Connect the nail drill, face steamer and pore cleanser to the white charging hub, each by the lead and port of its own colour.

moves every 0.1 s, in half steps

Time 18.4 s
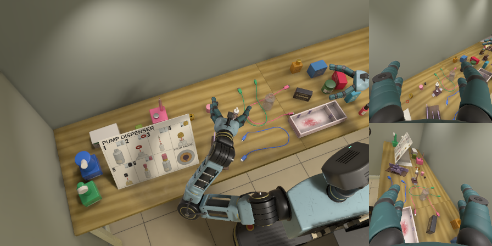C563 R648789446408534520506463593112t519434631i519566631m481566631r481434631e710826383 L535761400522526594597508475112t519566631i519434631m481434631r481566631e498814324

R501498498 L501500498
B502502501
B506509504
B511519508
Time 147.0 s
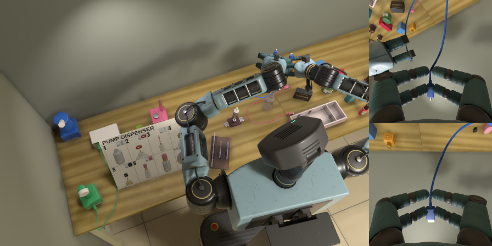C563 R601774460469559574408500462003t519490609i519510609m481513611r481487611e681740373 L577750446521559578404500526004t519510609i519490609m481489610r481511610e499748382

B506505517
B506505517
B506505516
Lm500521481 B505504516
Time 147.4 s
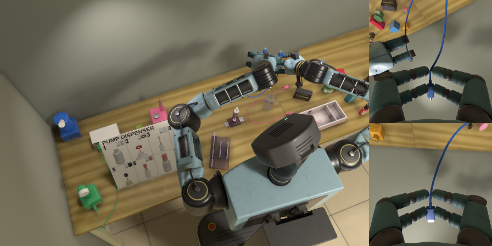C563 R591774464466559573409500457003t519490609i519510609m481513611r481487611e675740381 L567750448517559579402500521004t519510609i519490609m481489610r481511610e493748381

Lm500521480r500478480 B505503514
B504503512
Lm500522480 B503503509
B502502507
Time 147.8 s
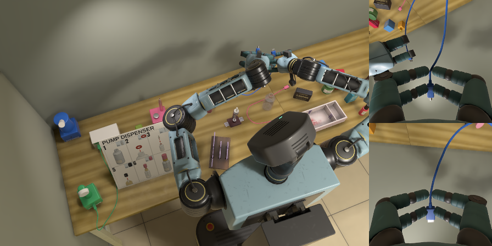C563 R585774466463559572411500455003t519490609i519510609m481513611r481487611e670740386 L561750449515559579402500518004t519510609i519490609m481489610r481511610e489748379

Lm500522479r500478479 B502501504
hold
B501501502
B501501504
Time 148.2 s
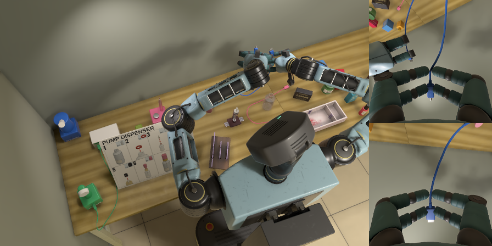C563 R583774466463559571411500454003t519490609i519510609m481513611r481487611e669740387 L560750450514559579402500517004t519510609i519490609m481489610r481511610e487748379

Lm500523478r500477478 B502502507
B503503510
B505504512
B505504514
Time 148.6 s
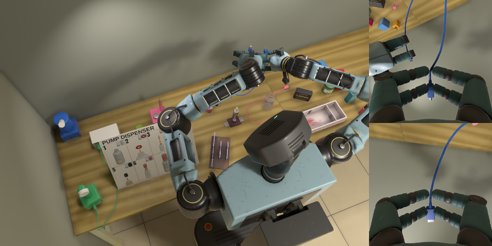C563 R576774468461559570413500451003t519490609i519510609m481513611r481487611e666740391 L554750450512559580401500514004t519510609i519490609m481489610r481511610e484748378

B506504515
B506504517
B506505517
B506505518
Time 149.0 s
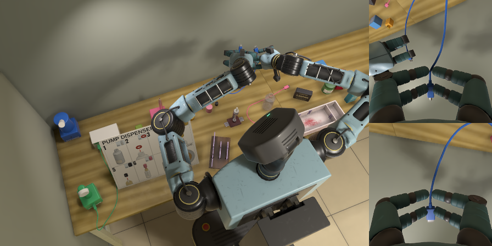C563 R567774470457559568415500447003t519490609i519510609m481513611r481487611e659740398 L545750452508559580400500510004t519510609i519490609m481489610r481511610e479748376

Lm500523478 B506505517
Lm500522477r500477477 B506505516
B505504515
B505504513
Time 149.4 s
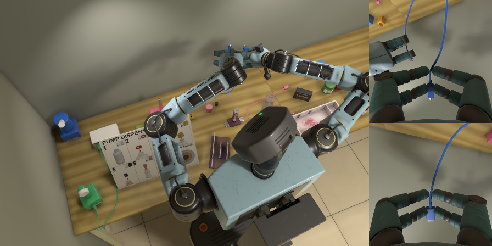C563 R556774472454559566418500443003t519490609i519510609m481513611r481487611e652740404 L536750453504559581400500505004t519510609i519490609m481489610r481511610e473748374

B504503511
B503503509
B502502507
hold
